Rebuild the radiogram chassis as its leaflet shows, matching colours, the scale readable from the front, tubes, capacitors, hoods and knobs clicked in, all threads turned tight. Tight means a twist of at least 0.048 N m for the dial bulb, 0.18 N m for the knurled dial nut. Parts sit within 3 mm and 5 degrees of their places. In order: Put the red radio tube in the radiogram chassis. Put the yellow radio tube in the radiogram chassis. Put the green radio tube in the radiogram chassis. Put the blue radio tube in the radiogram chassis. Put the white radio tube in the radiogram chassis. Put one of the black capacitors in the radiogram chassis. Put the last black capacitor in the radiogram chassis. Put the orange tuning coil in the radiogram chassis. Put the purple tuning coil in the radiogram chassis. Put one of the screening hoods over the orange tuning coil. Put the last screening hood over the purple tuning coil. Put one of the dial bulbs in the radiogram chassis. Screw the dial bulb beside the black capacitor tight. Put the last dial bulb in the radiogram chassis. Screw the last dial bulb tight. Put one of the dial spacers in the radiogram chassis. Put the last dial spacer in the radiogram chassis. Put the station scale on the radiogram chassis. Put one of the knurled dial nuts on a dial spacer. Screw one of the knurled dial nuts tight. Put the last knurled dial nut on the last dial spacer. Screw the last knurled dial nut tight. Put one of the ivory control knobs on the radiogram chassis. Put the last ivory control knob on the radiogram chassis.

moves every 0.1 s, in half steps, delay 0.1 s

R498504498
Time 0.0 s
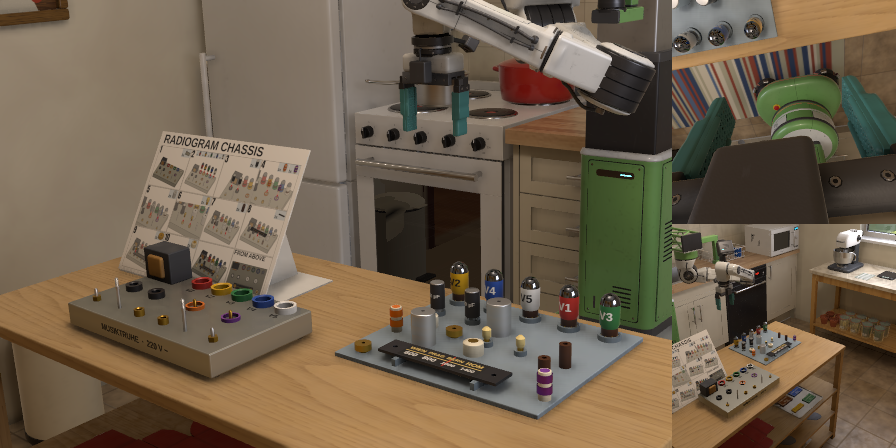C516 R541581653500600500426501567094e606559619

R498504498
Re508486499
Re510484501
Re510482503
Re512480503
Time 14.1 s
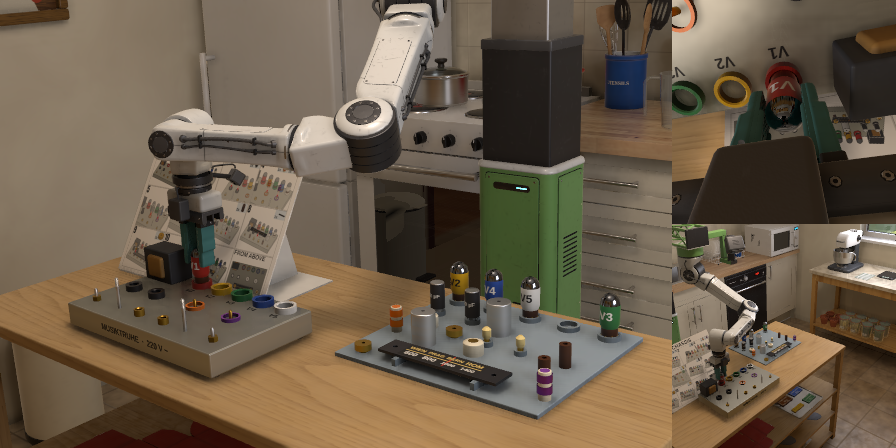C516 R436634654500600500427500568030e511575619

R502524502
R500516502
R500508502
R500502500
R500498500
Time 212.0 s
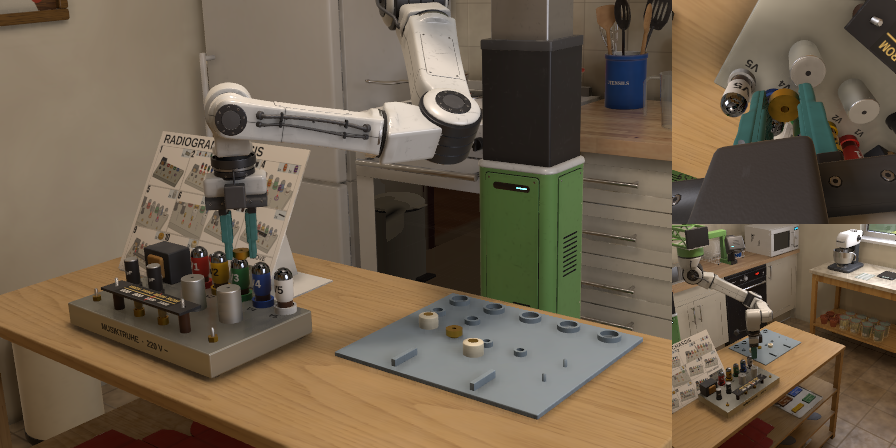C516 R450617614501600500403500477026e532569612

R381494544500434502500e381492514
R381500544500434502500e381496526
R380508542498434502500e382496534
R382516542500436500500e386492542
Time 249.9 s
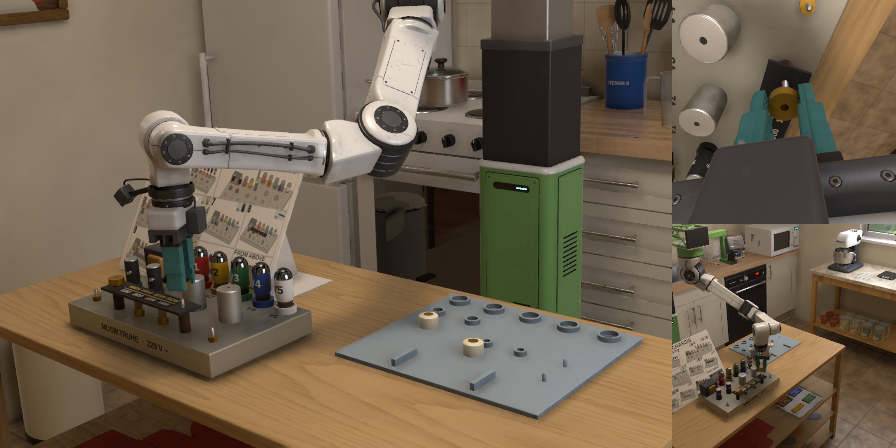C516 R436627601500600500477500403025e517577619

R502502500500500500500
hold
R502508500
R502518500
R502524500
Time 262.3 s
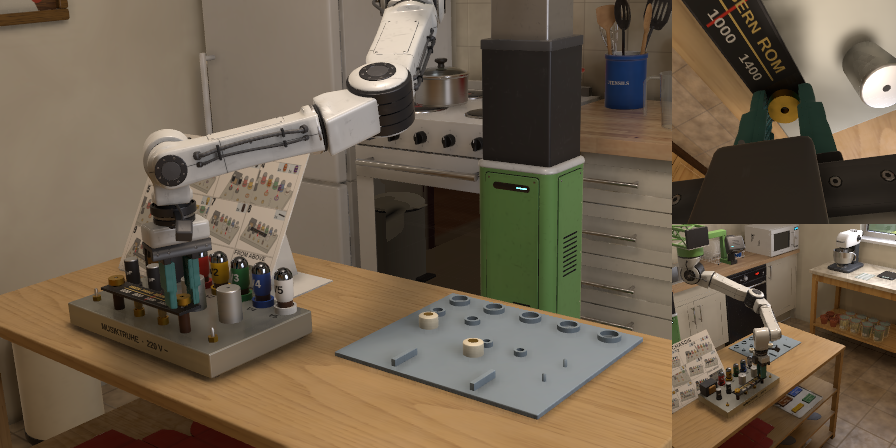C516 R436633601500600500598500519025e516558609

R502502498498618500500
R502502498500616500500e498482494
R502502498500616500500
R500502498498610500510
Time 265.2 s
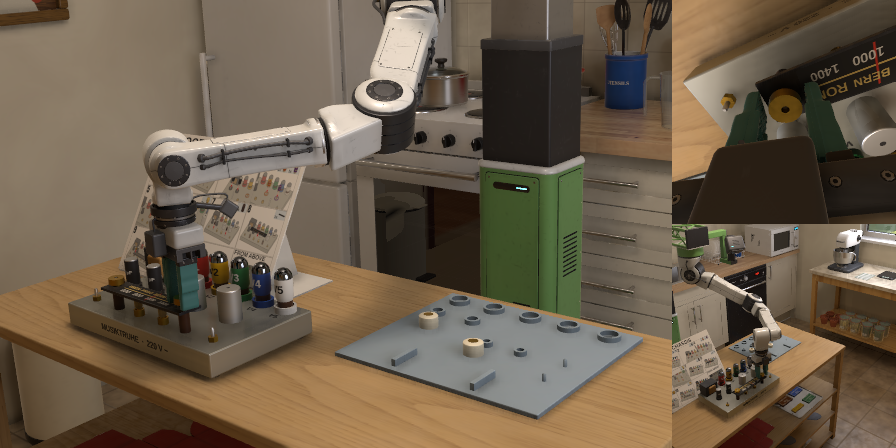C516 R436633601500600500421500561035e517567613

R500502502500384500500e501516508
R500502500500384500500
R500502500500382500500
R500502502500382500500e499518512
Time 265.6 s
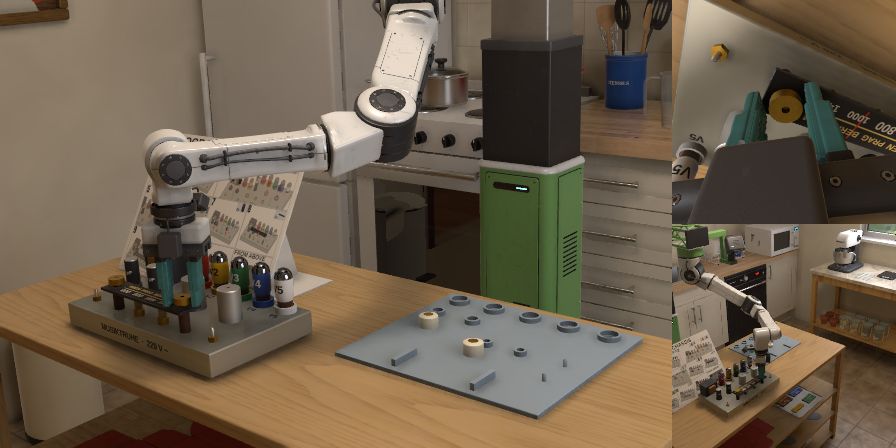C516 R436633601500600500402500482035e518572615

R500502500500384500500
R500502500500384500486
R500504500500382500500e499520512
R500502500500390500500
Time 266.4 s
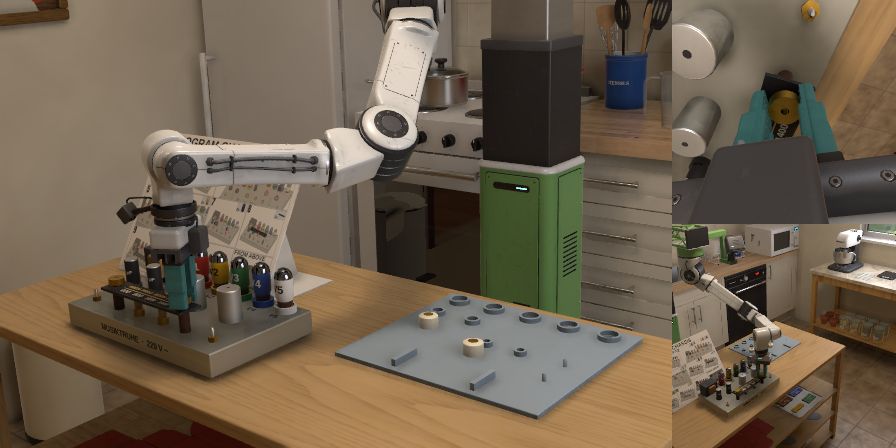C516 R436633601500600500471500404026e517578619

R500500500500612500494
R500502500500616500500
R500502500500618500500e501474482
R500502500500618500500
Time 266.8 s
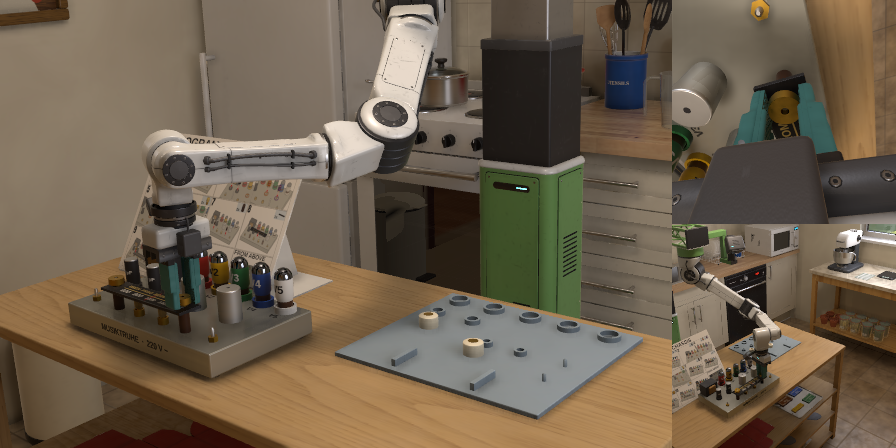C516 R436633601500600500408500462026e518573616

R500502502500618500500
R500502502500618500500e499474486
R502502502500618500500
R502502500500618500500
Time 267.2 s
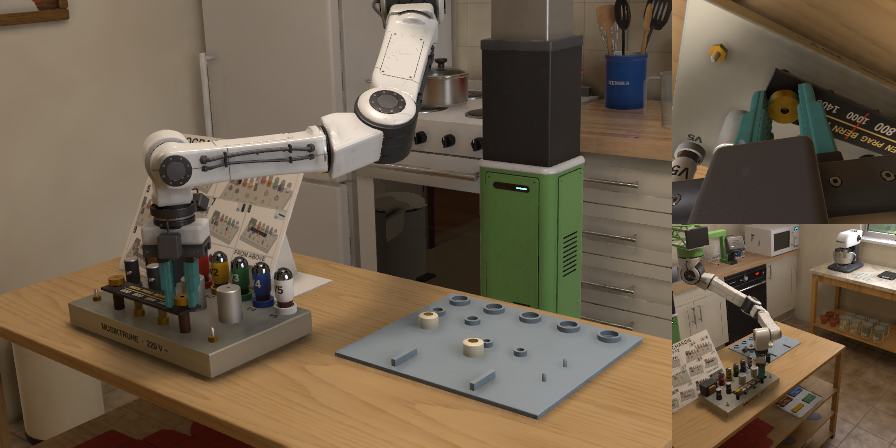C516 R436634601500600500410500543025e517568613

R502502500498618500500e497476488
R502502500498616500500
R502502500500616500500
R502502500500618498500e497480492
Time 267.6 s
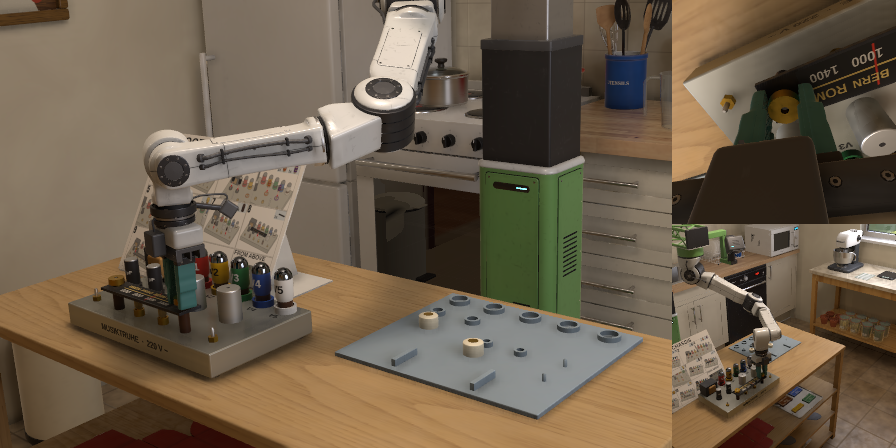C516 R436634601499600500462500592025e517565612

R502502500498618498500
R502502500498618500500e497476490
R502502500500618500500
R502502500500618500500
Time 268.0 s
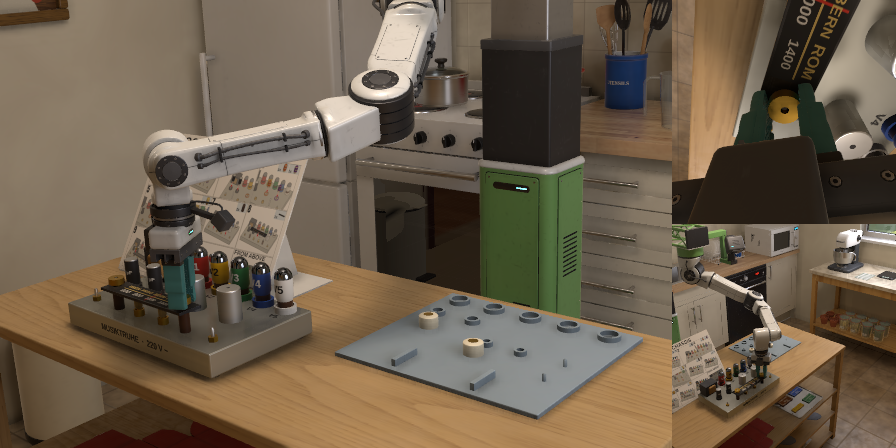C516 R436634601500600500552500585025e517561610

R502502500498616500500
R502502498498616500500e497480492
R502502498498618500500
R502502498498618500500
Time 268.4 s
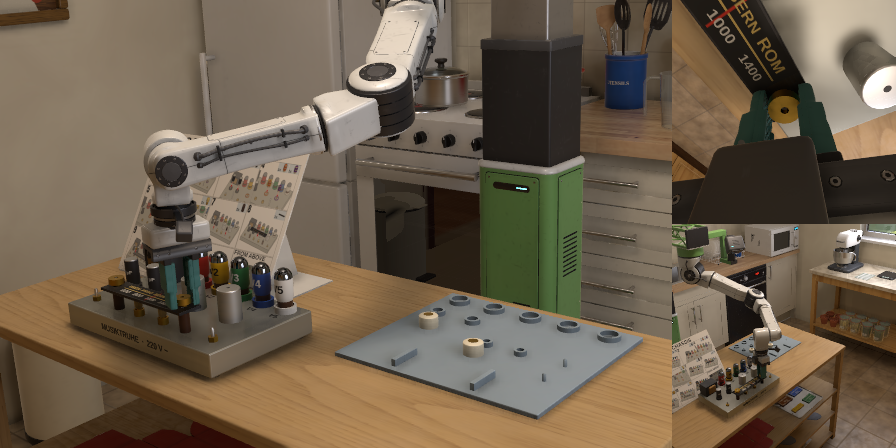C516 R436634601500600500596500529025e516558609

R502502498498618500500e498482494
R502502498498618500500
R502502498500618500500
R500502498500610500510
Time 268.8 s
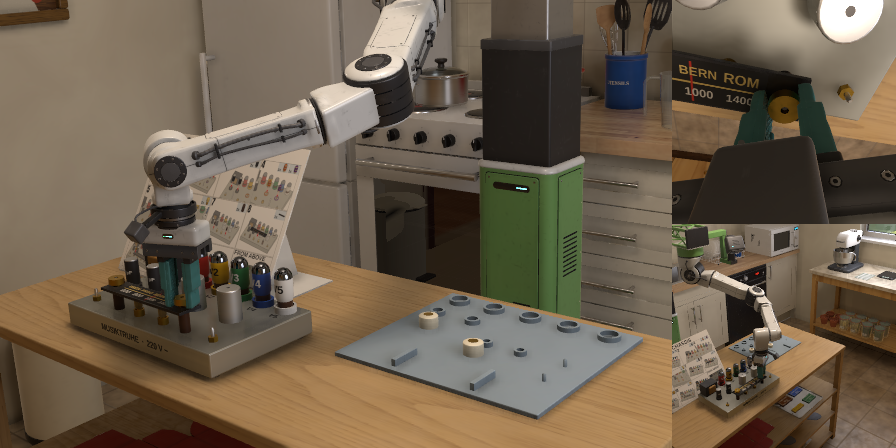C516 R436634601500600500585500448025e516556608

R500502500498570500500e498488496
R500502500498528500500
R502502498500506500500
hold
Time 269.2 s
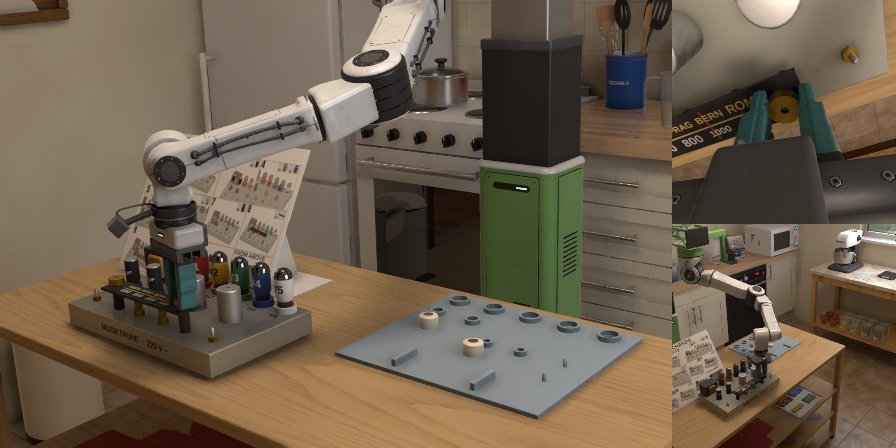C516 R436634601500600500556500417034e515554608

R500500500
hold
hold
hold
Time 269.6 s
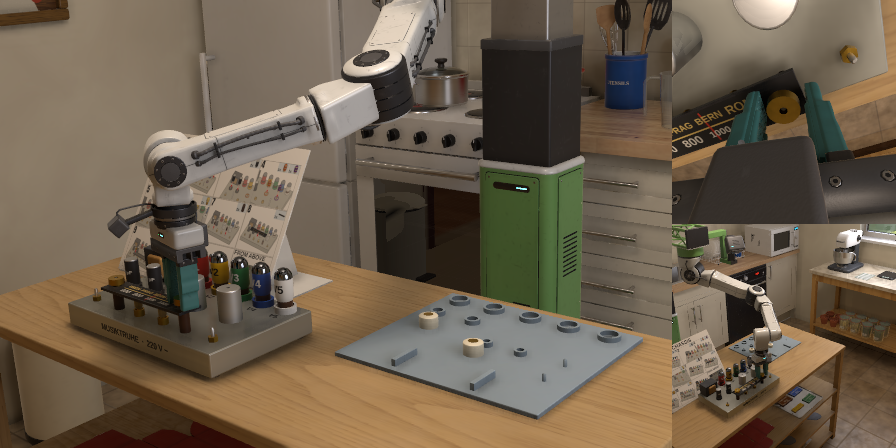C516 R436634601500600500556500417035e516554608

hold
R500502500500454500500
R500502500500408500500
R500502500500384500500e504508502
R500502500500382500500
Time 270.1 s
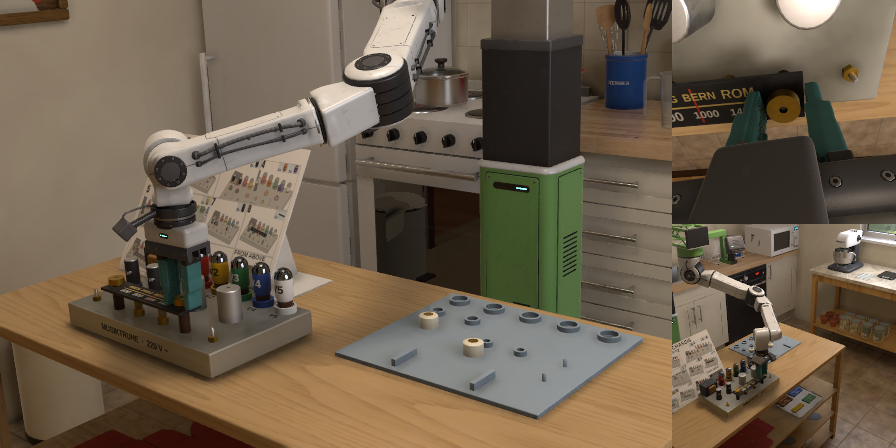C516 R436634601500600500594500466035e516556609

R500502502500382500500e502502500
R500502502500382500500
R500502500500384500500
R500502500500384500500
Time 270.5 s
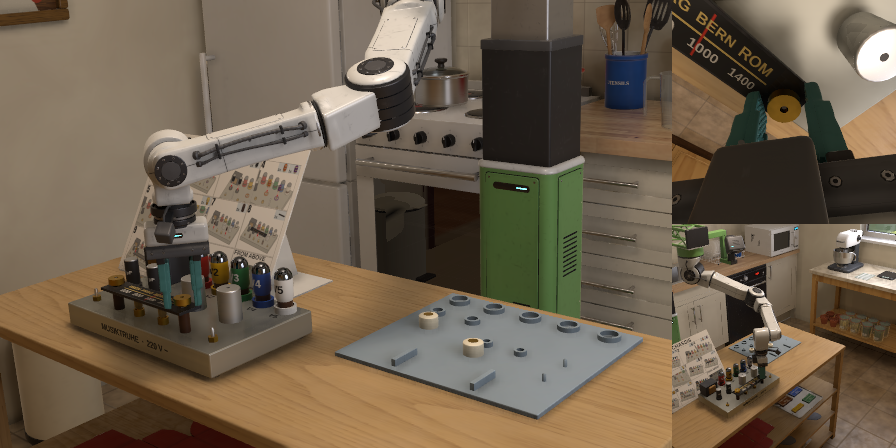C516 R436634601500600500593500537035e517559609

R500502500500382500500e500510504
R500502500500382500500
R500502500500382500500
R500502500502382500500e500512504
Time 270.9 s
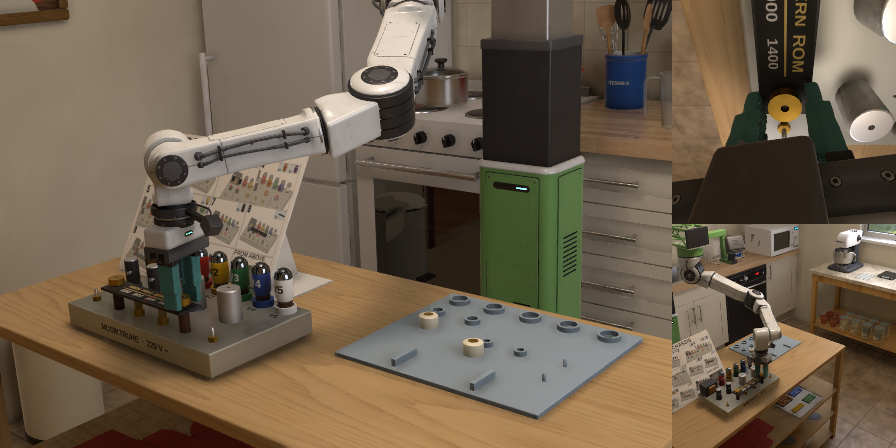C516 R436634601500600500534500594035e517562611

R500502500500382500500
R500502500500384500500
R500502502500384500500e502514506
R500502500500382500500
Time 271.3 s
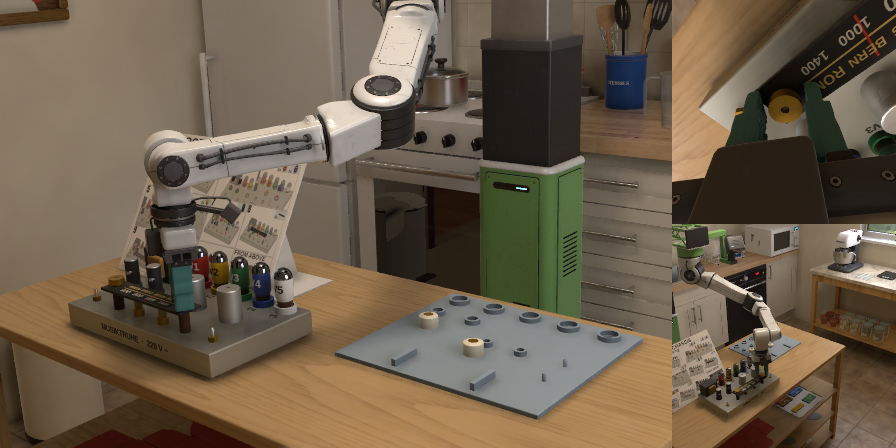C516 R436634601500600500453500588035e517565612

R500502500500382500500
R500502502502384500500e501516508
R500502500500384500500
R500502500500382500500
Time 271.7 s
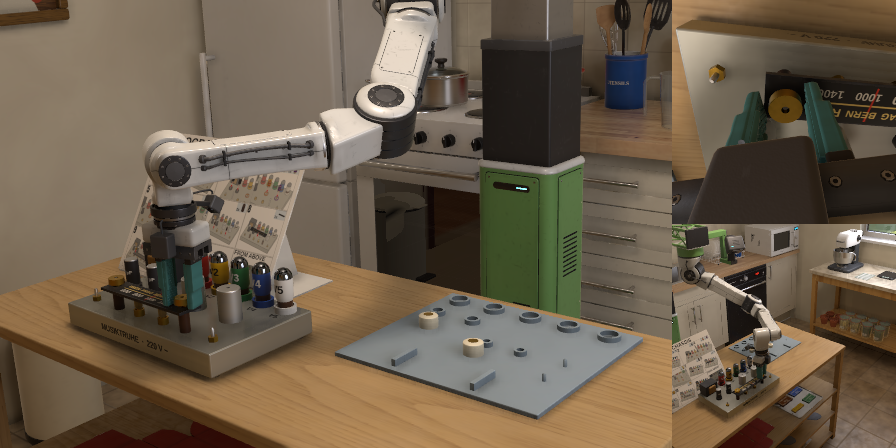C516 R436634601500600500403500525035e517569614

R500502502500382500500e501518510
R500502502500382500500
R500502500500384500500
R500502500500384500486e499520512
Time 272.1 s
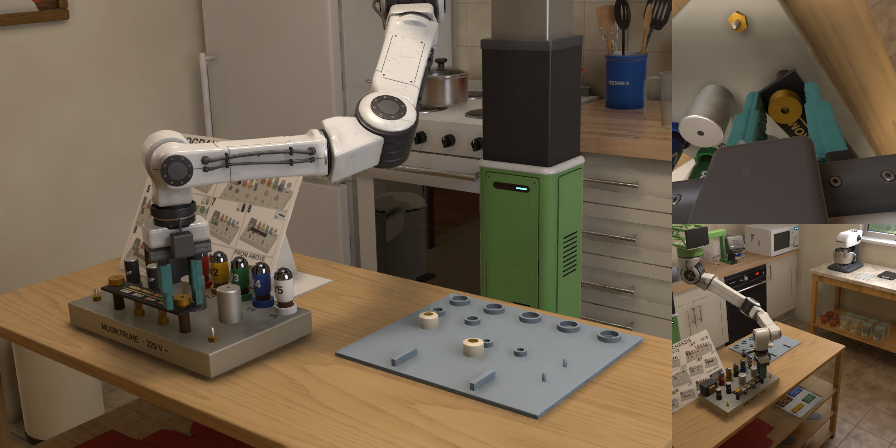C516 R436634601500600500417500444035e517574617

R500502500500382500500
R500502500500390500500
R500502500500428500500e500510506
R502500500500480500500
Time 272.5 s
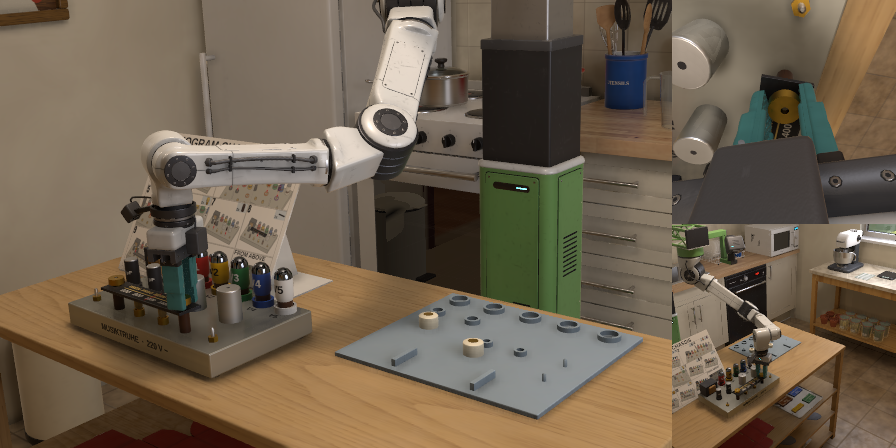C516 R436634601500600500474500403026e517578619

R502502500500542500500
R500502500498590500495
R500502500498612500500e505474484
R500502500500616500500
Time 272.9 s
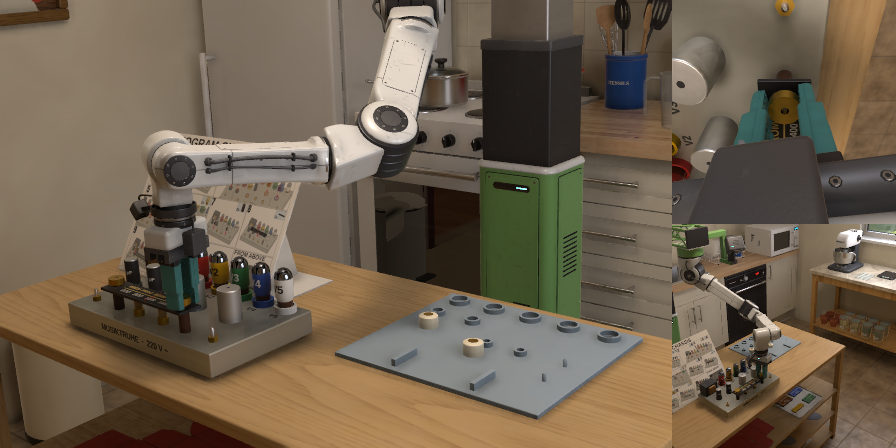C516 R436634601500600500431500428025e517575617

R500502500500618500500
R500502500500618500500e501472484
R500502500500618500500
R502502500498618500500
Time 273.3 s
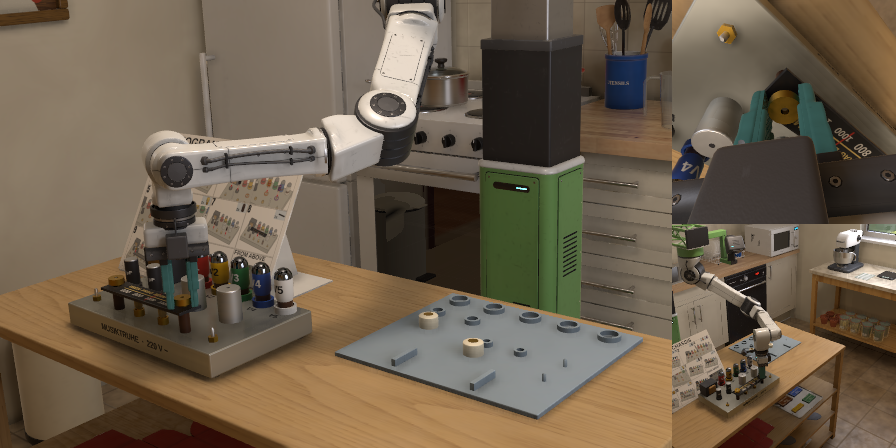C516 R436634601500600501400500503025e517570614

R502502500498618500500e499476486
R502502502500616500500
R502502502500616498500
R502502500500618498500e497476490
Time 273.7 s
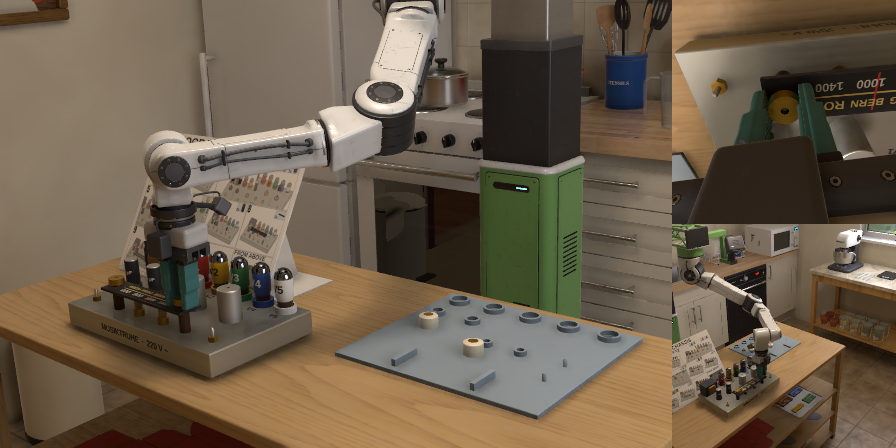C516 R436634601500600500435500576025e517566612

R502502500500618500500
R502502500500618500500
R502502500498618500500e499478490
R502502500498618500500
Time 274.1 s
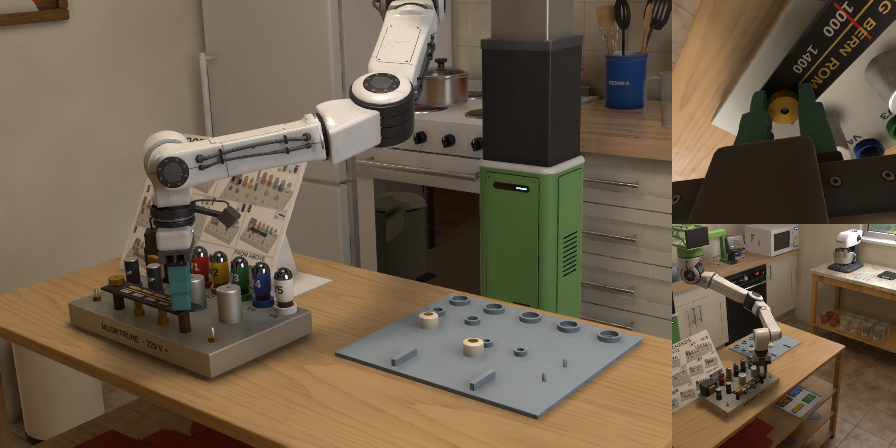C516 R436634601500600500514500599025e517563611

R502502500498616500500
R502502500498616498500
R502502498498618498500e495478492
R502502498500618500500
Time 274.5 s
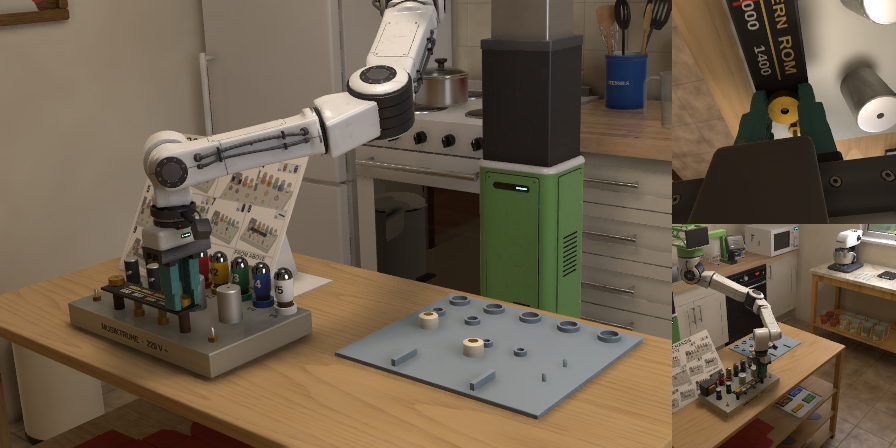C516 R436634601500600500583500556025e516559610

R502502498500618500500
R502502498498618500500e498482494
R502502498498618500500
R502502498498616500500
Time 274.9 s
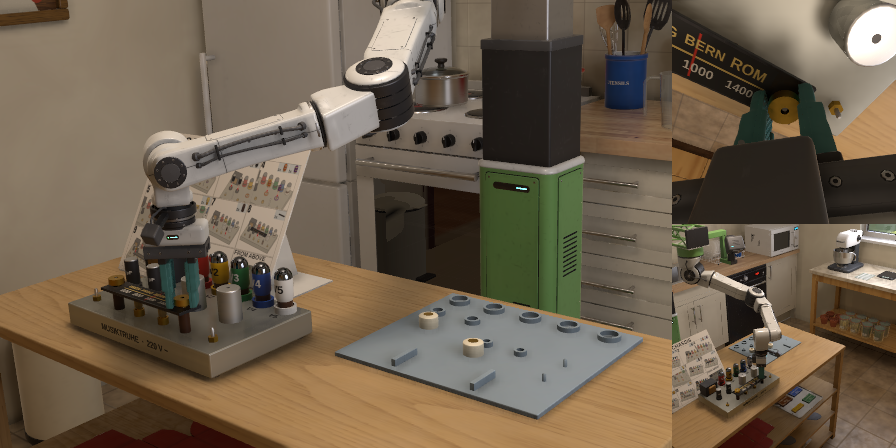C516 R436634601500600500597500476025e516557609

R502502498500616500500e498484494
R500502498500610500510
R500502498500572500500
R500502498500530500500
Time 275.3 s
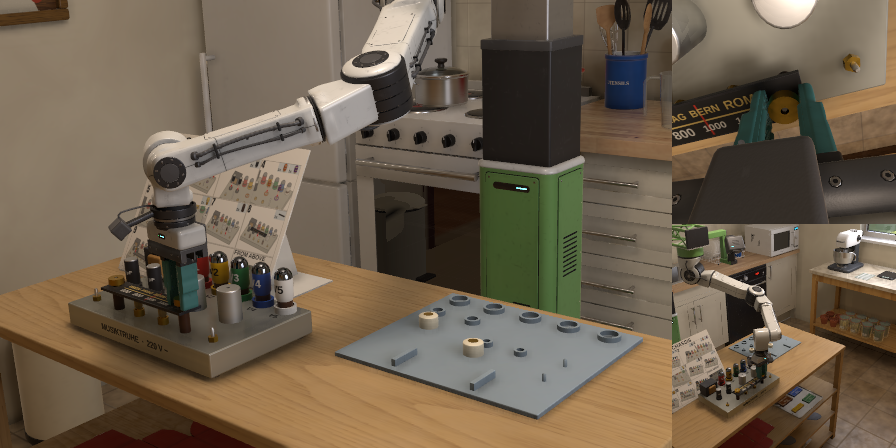C516 R436634601500600500558500418025e515555608

hold
hold
hold
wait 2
R500502500500454500500
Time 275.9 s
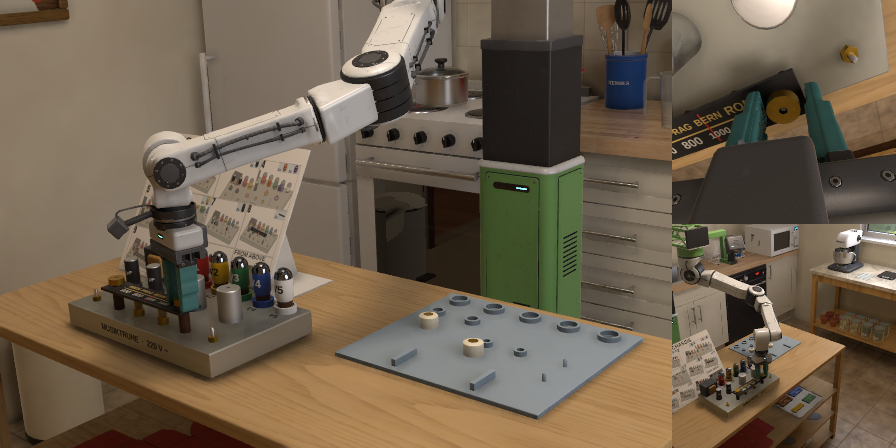C516 R436634601500600500556500417035e515555608

R500502500500406500500e504500500
R502502502500384500500
R500500502498384500500
R500502500500384500500
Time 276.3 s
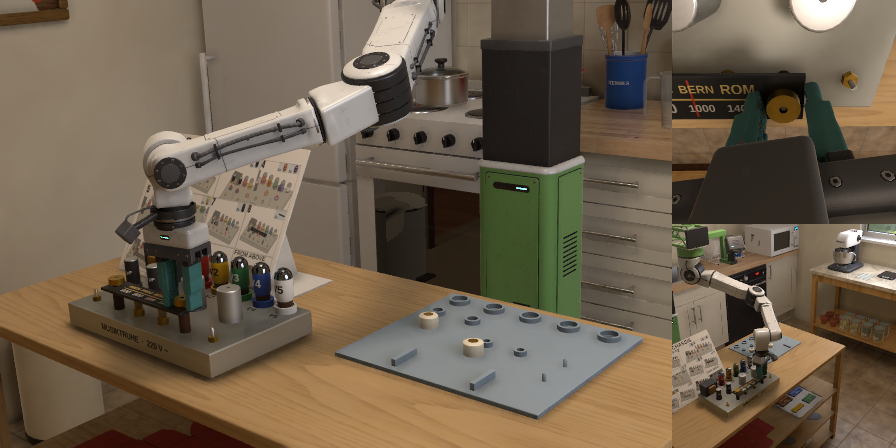C516 R436634601500600500597500475035e516556609

R500502500500382500500e502508502
R502502500500382500500
R500500500500382500500
R500502500500382500500e500510504
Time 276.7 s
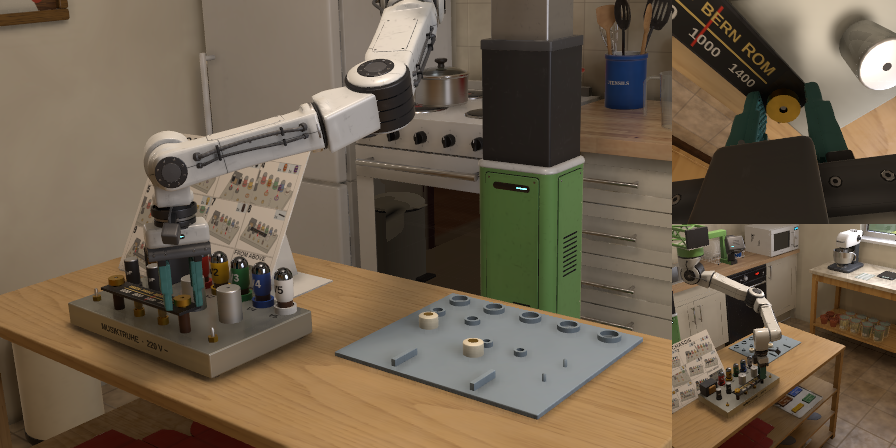C516 R436634601500600500589500546035e517560610

R500502500500382500500
R500502502500384500500
R500504500500384500500e500512504
R500502500500382500500
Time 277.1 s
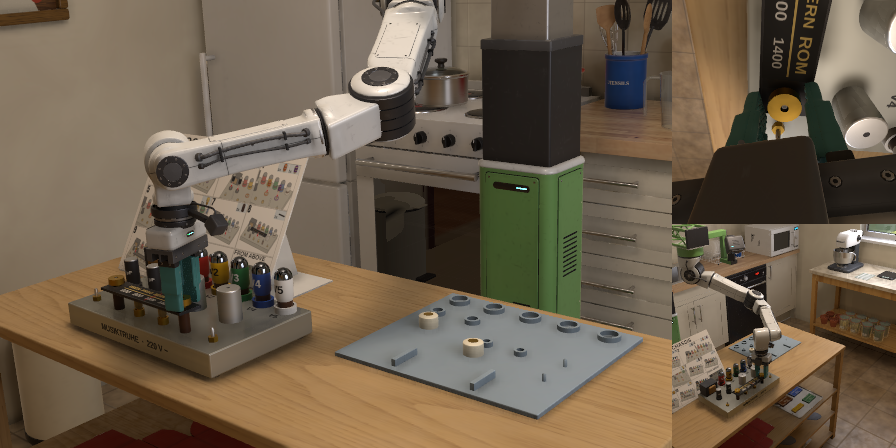C516 R436634601500600500515500599035e517562611

R500500500500382500500
R500502502502382500500e500514506
R500502500500384500500
R500502500500384500500
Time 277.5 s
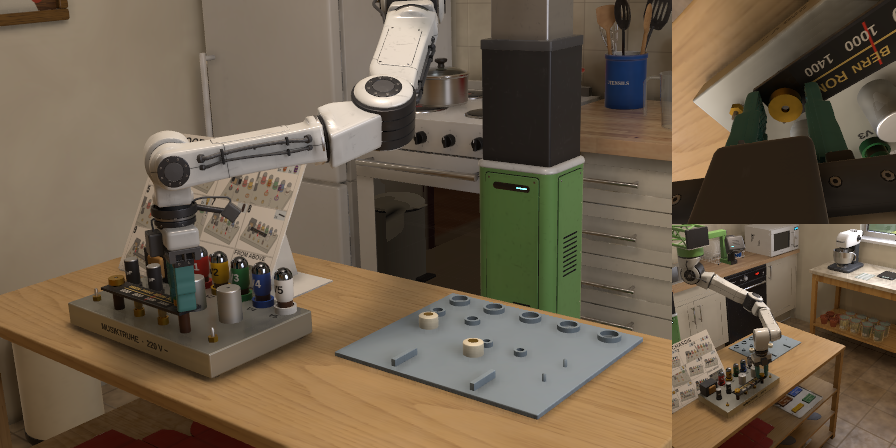C516 R436634601500600500444500583035e517566612

R500502502500382500500e501516508
R500502500500382500500
R500502500500382500500
R500502500500382500500e501518510
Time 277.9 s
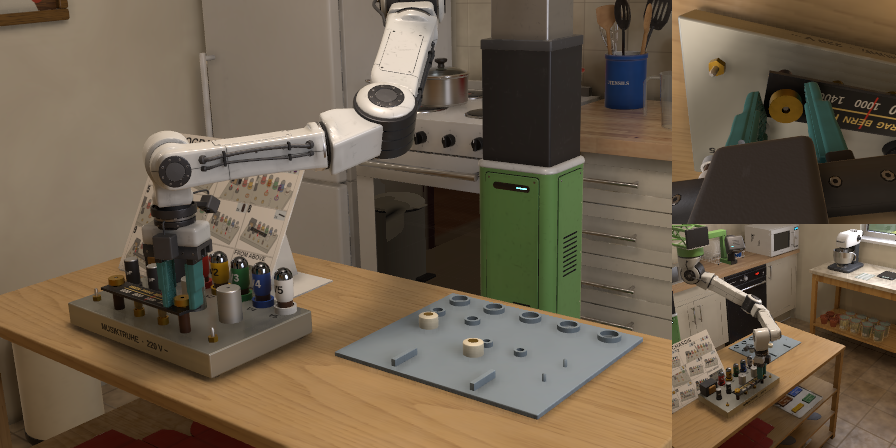C516 R436634601500600500401500514035e518570615

R500502500500384500500
R500502500500384500500
R500502502500382500486e499520512
R500502500500382500500
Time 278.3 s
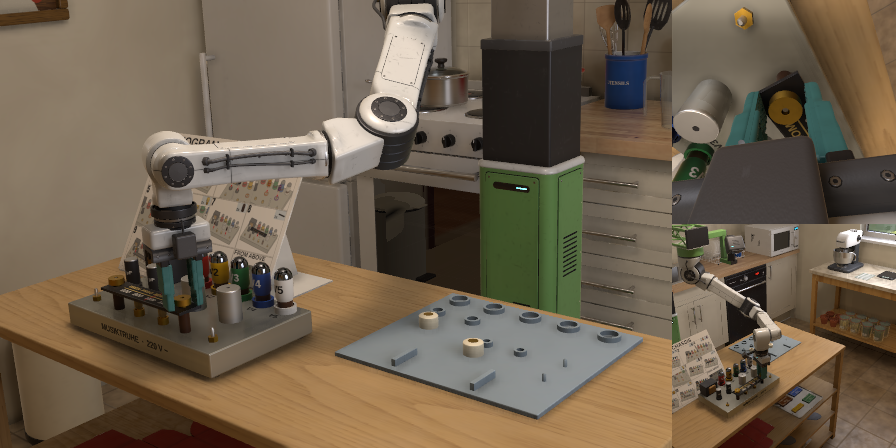C516 R436634601500600500423500436035e517575617

R500502500500390500500
R500502500500430500500e498510506
R500502500500480500500
R500502500500542500500
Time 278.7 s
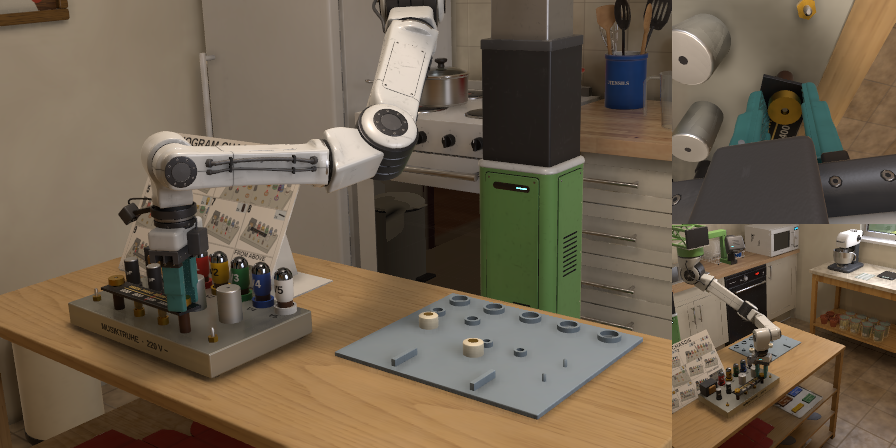C516 R436634601500600500474500404026e517577619

R500502500500588500500
R500502500500612500494e503472482
R500502500500618500500
R500502500500618500500
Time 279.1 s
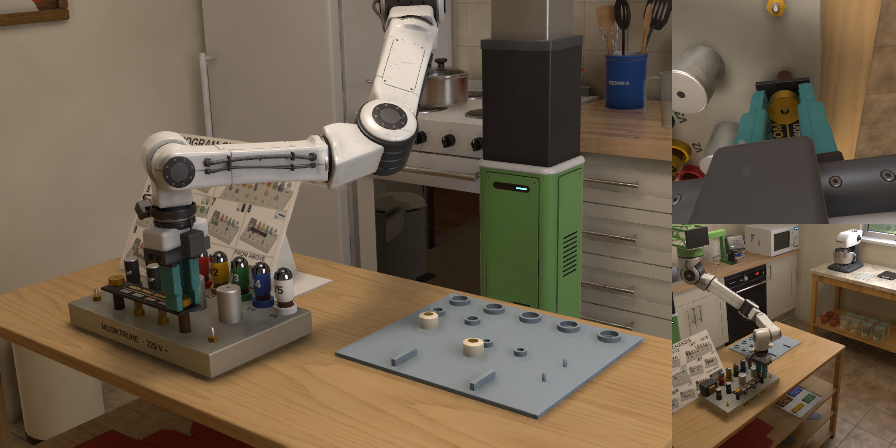C516 R436634601500600500423500436026e517573616

R500500500498618500500e503474486
R500500500500618500500
R502500500500618500500
R502500500500616500500e501476486
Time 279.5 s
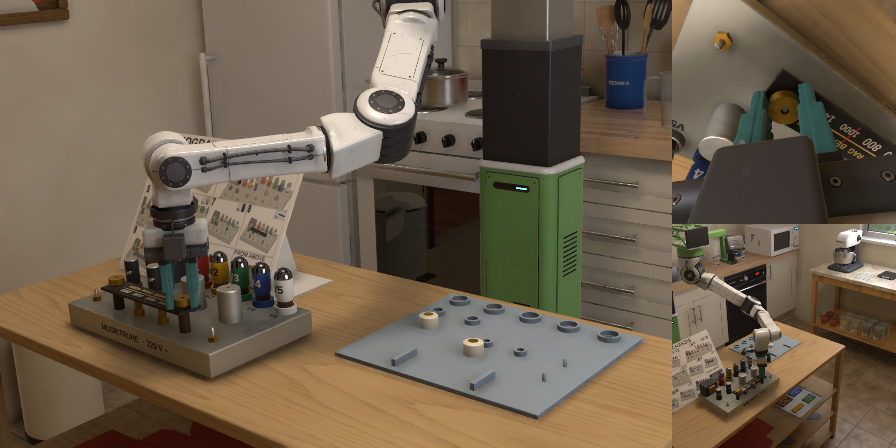C516 R436634601500600500403500525026e517569614

R502500502500616500500
R502500500500618500500
R502500500500618500500e499476490
R502500500500618500500
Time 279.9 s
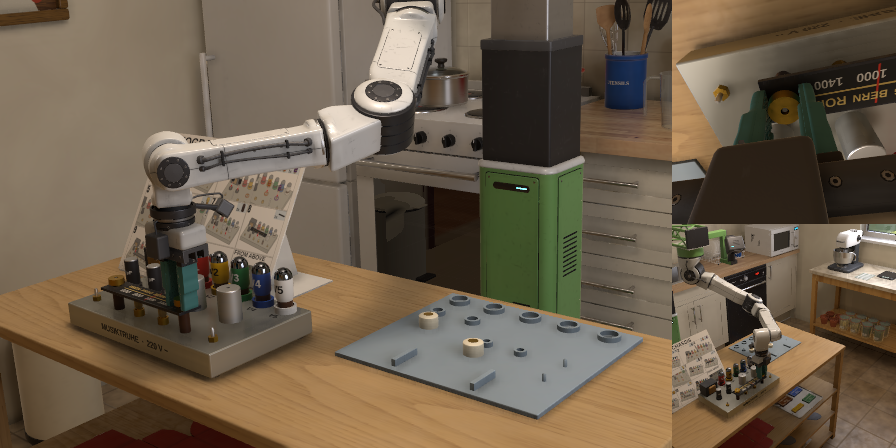C516 R436634601500600500444500583026e517565612

R502500500500618500500
R502500500500618500500e499478490
R502500500498616500500
R502500500498616500500
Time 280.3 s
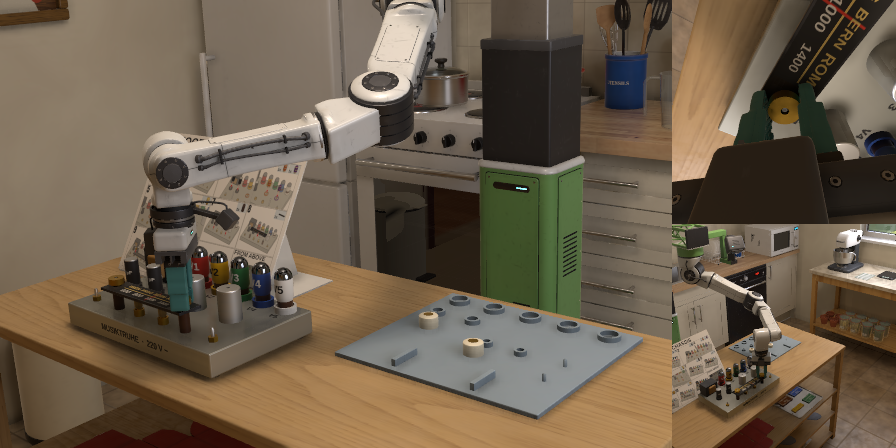C516 R436634601500600500534500594026e517561610

R502500500498618500500e497480492
R502500498498618500500
R502500498498618500500
R502500498498618500500e497480492
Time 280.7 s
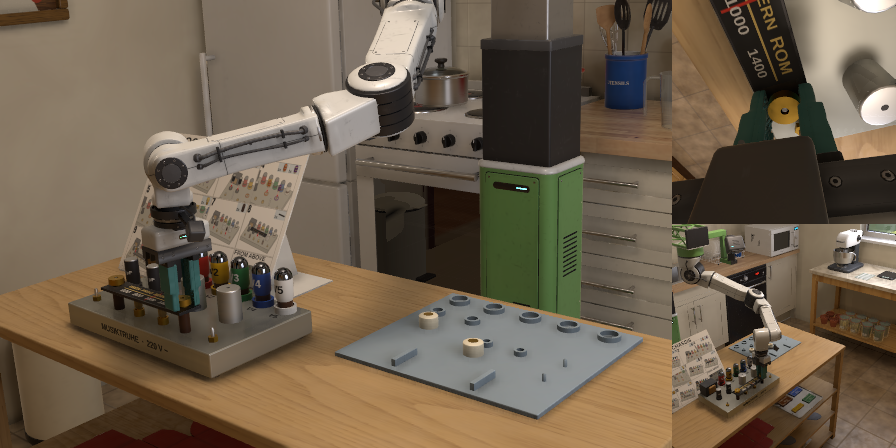C516 R436634601500600500593500537026e516559610

R502500498498618500500
R502500498498616500500
R502500498500610500500
R502500498500572500500e500488496
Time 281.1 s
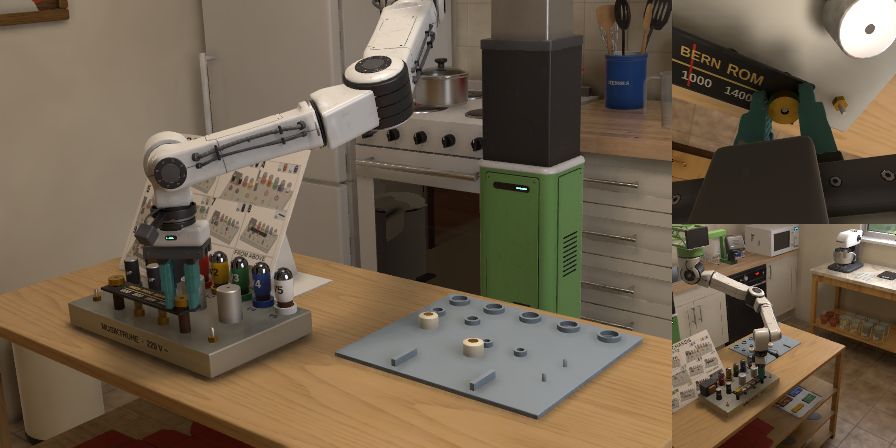C516 R436634601500600500594500466026e516556609

hold
hold
hold
R500500498498520500500
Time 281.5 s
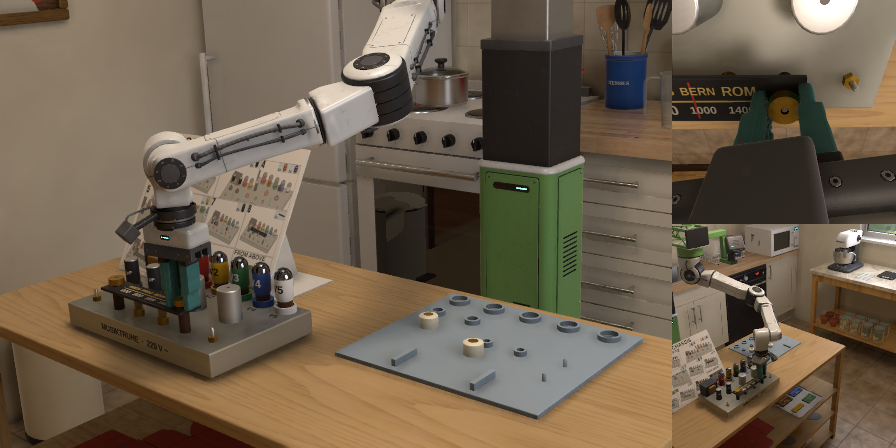C516 R436634601500600501584500447026e515556608

R500500498498538500500
R500500498500532500500
hold
hold
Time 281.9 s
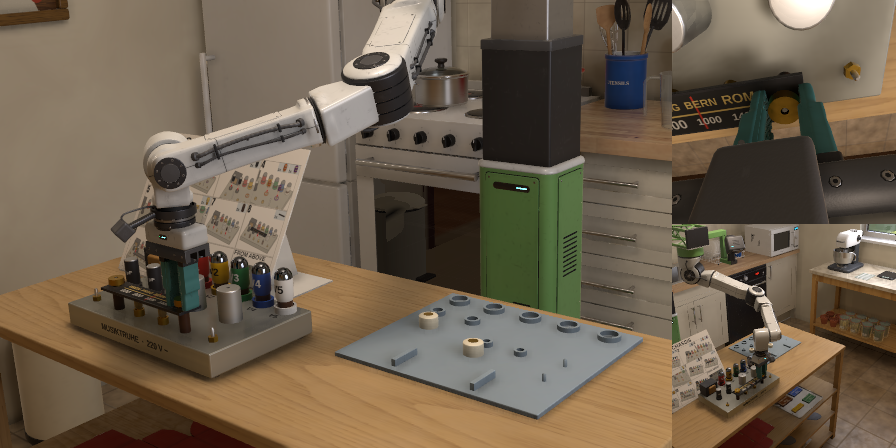C516 R436634601500600500573500431026e515555608

hold
R500500498498500500510
hold
hold
hold
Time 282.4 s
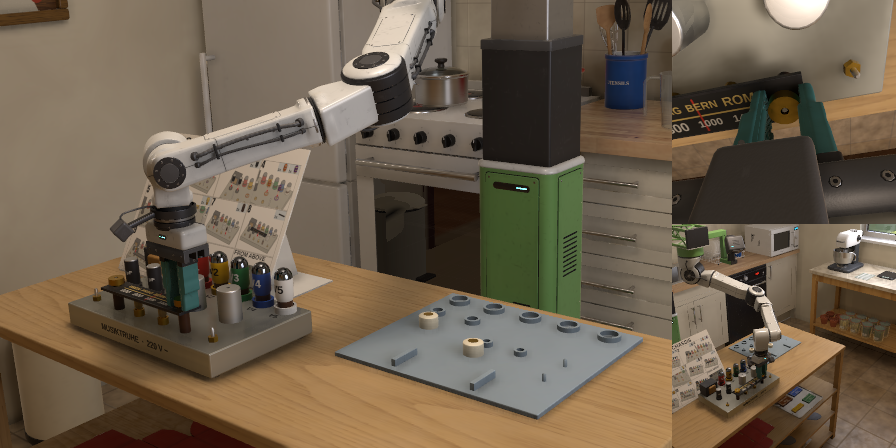C516 R436634601500600500572500431026e515555608

hold
R500500500500492500500
R500502502500454500500e502500500
R500502502500410500500
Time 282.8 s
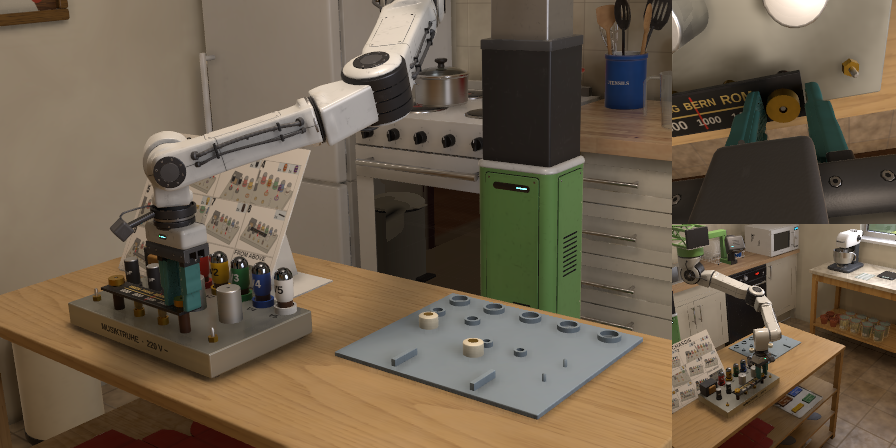C516 R436634601500600500576500435036e515555608

R500502500500388500500e504506502
R500502500500382500500
R500502500500382500500e504506502
R500502500500382500500
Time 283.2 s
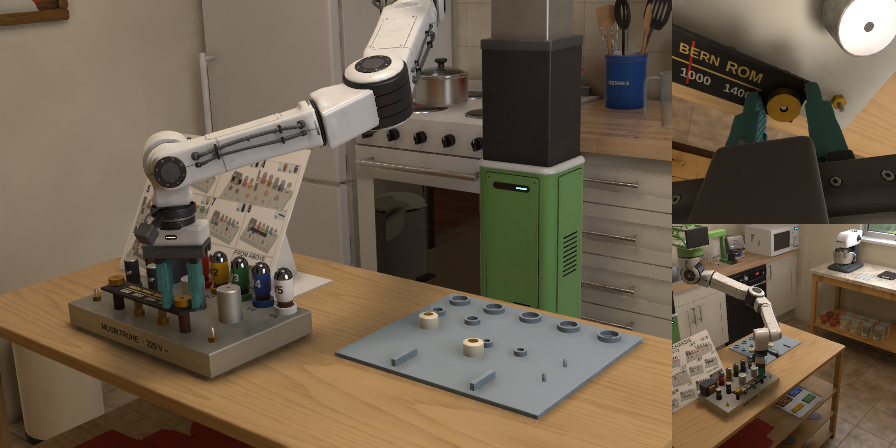C516 R436634601500600500600500508036e516558609

R500500500500384500500
R500502502500384500500e504512504
R500502500500382500500
R500502500500382500500e502508502
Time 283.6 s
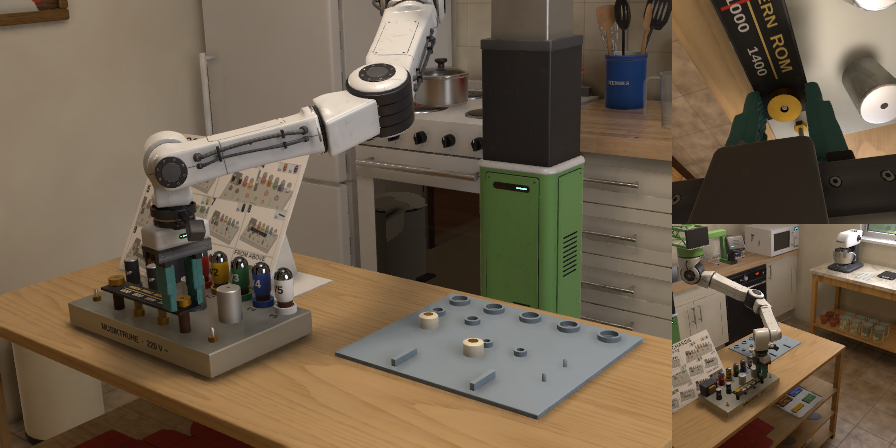C516 R436634601500600500561500579036e517561610

R500502500500382500500
R500502502500382500500
R500502500500382500500e502512506
R500502500500384500486
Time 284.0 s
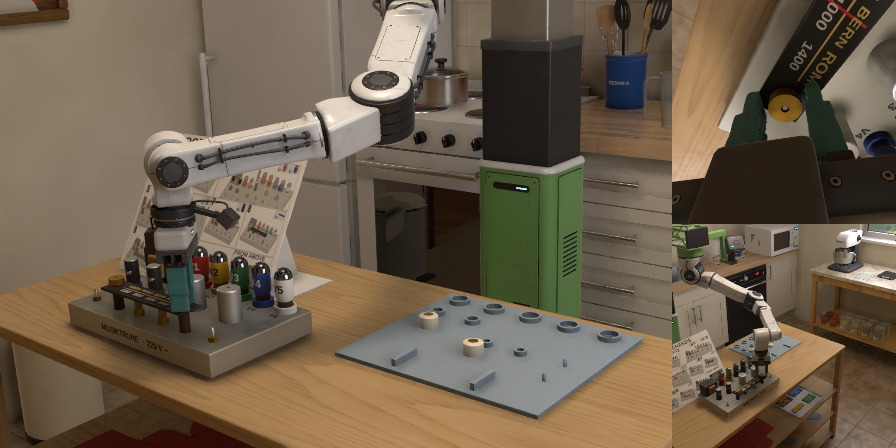C516 R436634601500600500482500598036e517564611

R500502500500384500500
R500502502500390500500e502514506
R500502500500428500500
R500500500500480500500
